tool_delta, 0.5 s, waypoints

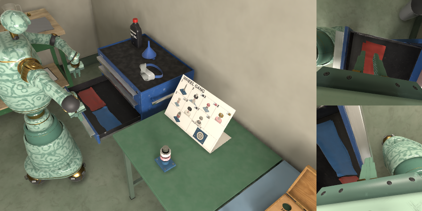R -527 1268 1222, 12 99 8, -81 14 -56, 0. L -632 1197 1624, -14 97 20, 83 0 56, 22. Base. Camera 2050, 0 68 73, 100 0 0

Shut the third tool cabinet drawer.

R501541543505500500501 L500500500 B500500500
